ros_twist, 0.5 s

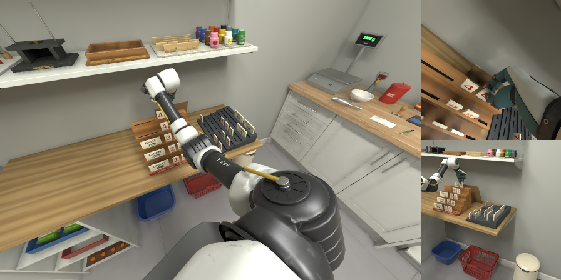R 674 -358 263, 5 -2 -100, 96 -29 6, 2, tips 15 38 124, 23 55 125, 7 54 125, -10 43 56, -22 42 51. Base. Head -45 46. Camera 51 -61 686, 49 -49 -72, -70 -71 0

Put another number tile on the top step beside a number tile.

twist: {linear: {x: 0.001, y: 0.000, z: -0.025}, angular: {x: 0.00, y: 0.00, z: 0.00}}
gripper: {position: 0.000}
thumb: {thumb_x: 0.000, thumb_y: 0.000, thumb_z: 0.000}
index: {index_x: 0.000, index_y: 0.000, index_z: 0.000}
middle: {middle_x: 0.000, middle_y: 0.000, middle_z: 0.000}
ring: {ring_x: 0.000, ring_y: 0.000, ring_z: 0.000}
little: {little_x: 0.000, little_y: 0.000, little_z: 0.000}
cmd_vel: {linear: {x: 0.000, y: 0.000}, angular: {z: 0.000}}
head: {pan: 0.00, tilt: 0.00}
